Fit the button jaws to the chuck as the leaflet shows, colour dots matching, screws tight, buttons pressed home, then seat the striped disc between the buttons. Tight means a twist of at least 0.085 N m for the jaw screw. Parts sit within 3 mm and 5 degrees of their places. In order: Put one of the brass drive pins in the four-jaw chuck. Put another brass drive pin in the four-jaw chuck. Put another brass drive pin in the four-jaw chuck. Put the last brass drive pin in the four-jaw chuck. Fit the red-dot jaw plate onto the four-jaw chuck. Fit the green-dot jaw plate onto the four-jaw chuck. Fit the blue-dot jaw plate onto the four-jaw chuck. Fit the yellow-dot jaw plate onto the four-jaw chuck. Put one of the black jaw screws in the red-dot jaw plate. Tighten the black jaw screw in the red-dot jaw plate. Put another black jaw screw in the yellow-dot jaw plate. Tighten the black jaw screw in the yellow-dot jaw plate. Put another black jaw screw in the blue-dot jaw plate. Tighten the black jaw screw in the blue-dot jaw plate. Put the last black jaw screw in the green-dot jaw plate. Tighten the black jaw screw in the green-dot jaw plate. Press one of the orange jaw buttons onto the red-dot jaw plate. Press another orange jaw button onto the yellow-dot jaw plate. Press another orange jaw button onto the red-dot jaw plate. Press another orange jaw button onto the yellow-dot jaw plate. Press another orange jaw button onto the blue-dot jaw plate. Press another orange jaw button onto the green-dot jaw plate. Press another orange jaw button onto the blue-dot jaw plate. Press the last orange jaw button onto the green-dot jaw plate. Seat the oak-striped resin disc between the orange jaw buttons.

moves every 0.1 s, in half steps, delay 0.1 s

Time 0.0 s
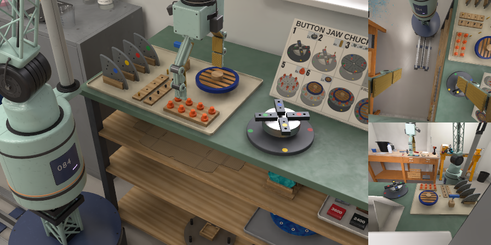C538 R506673515500600500555500584176e405538550

hold
B498500504
B493500515
B486500530
B479500545
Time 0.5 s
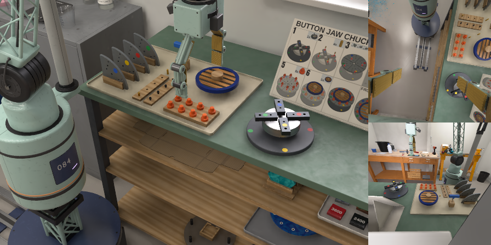C538 R506673519500600501553500585176e404538551

B473501558
B468503568
B465504574
B464506577
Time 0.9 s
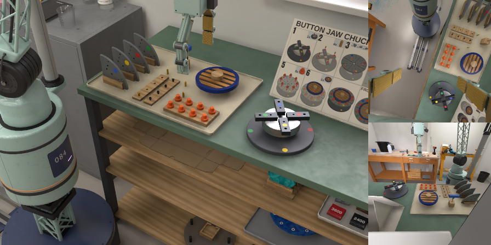C538 R502673552499600500538501593176e398538564

B465508577
B467510574
B470511567
B475510557
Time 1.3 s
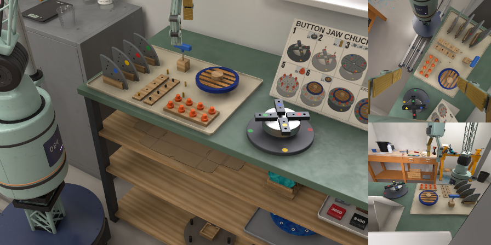C538 R491673595500600499517501599176e387538584

B481508545
B488506530
B495504514
hold
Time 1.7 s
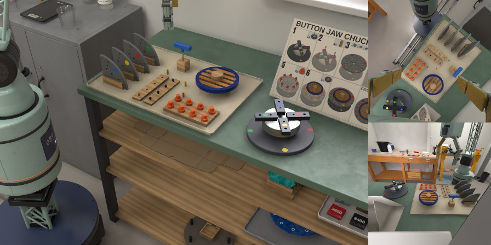C538 R482673617500600498505502600176e378538596

hold
hold
hold
hold
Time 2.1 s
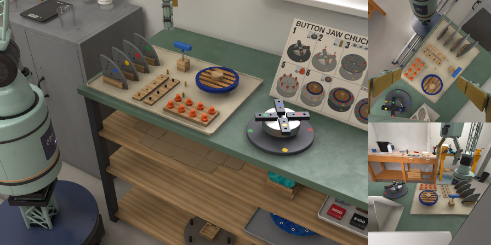C538 R483673617500600500505500600176e378538596

R502512499500494500460
R503528497500486500460
R507550496500476500460
R509560495500468500460
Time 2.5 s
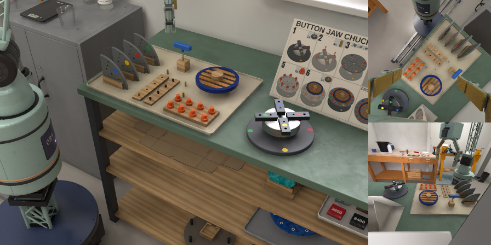C538 R483677617500600500499500600170e379538597

R509570495500464500460
R508574493499462498460
R508574493501462497460
R509574495501462497460
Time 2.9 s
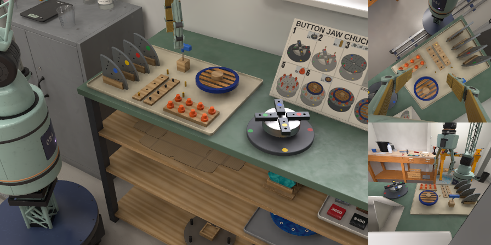C538 R485691616499600500473500596113e388541598

R511574494499462498460
R510574492499462498460
R510574492499462498460
R510574492501464497460
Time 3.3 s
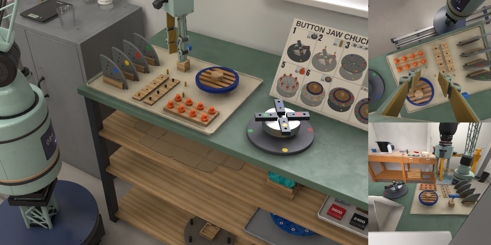C538 R487707614499600500447499585055e398545599

R509574495501462497472
R510572492499462498500
R508574493499464498500
R509574495499468498500
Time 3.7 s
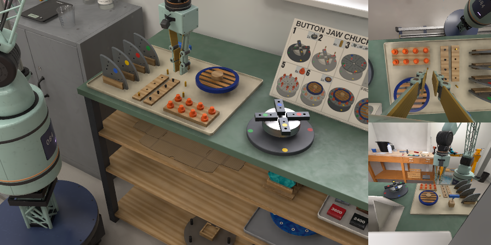C538 R489722613499600500426499568020e409550600

R505572496499476498500
R504568499499484498500
R501554497
R500538500501498497500
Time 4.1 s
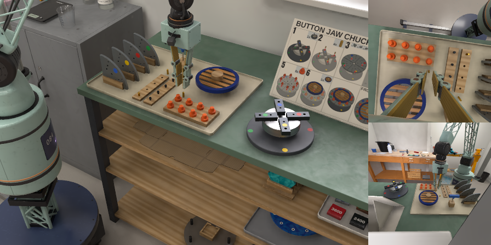C538 R490737612499600500417499555020e420557601

R500516500
hold
hold
hold
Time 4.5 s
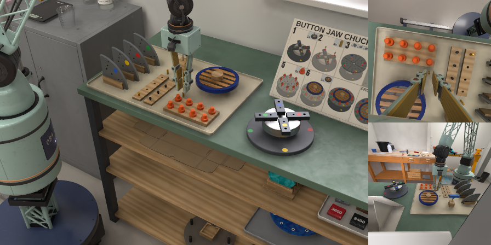C538 R490740612500600500417500555020e423559602

R500502500
R500506500
R499510498
R499512498
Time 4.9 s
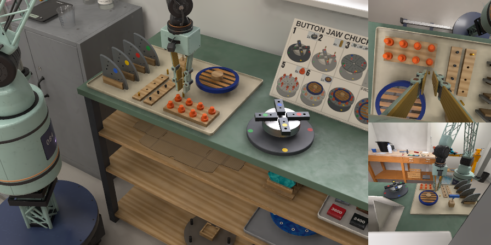C538 R490741612500600500417500555020e424559602

R501510497
R502510499
R500512500
R500512500
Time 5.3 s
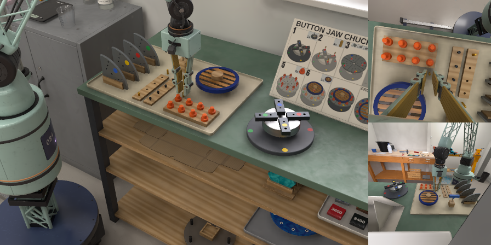C538 R491743612500600500417500555020e425560602

R500510500
R500506500
hold
hold
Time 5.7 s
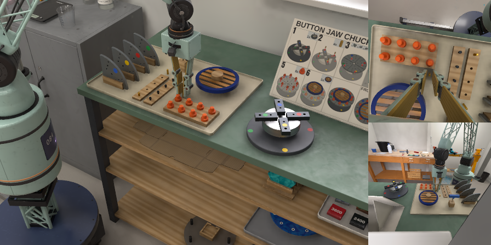C538 R491745612500600500417500555020e427561602

hold
R500500500500500500480
hold
hold
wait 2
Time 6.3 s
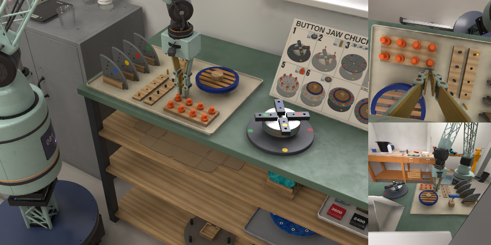C538 R490745612500600500417500555007e427561602

hold
R500492500
R500472500
R509452495
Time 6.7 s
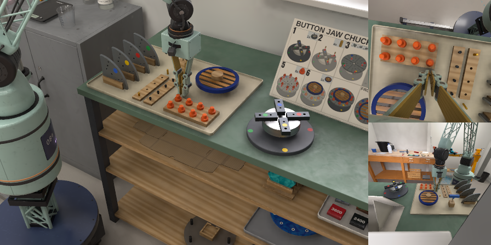C538 R491744612500600500417500555006e427561602

R526438485
R549442470
R575456455499502503500
R596472446498504501500
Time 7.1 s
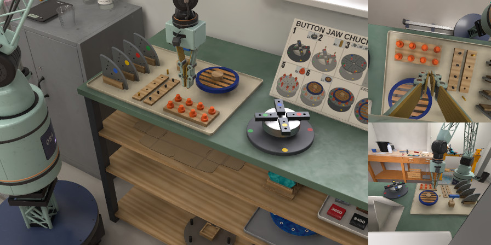C538 R497732608500600501417500555006e421557599

R602482441498504501500
R604482439499504498500
R604482439499504496500
R604482439498504494500
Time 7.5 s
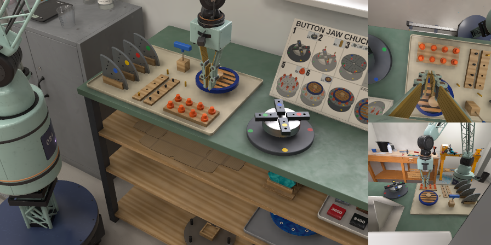C538 R518727597498600501418497557006e430563593

R604484441496504495500
R604482439497504497500
R604484439499504496500
R604484439499504496500
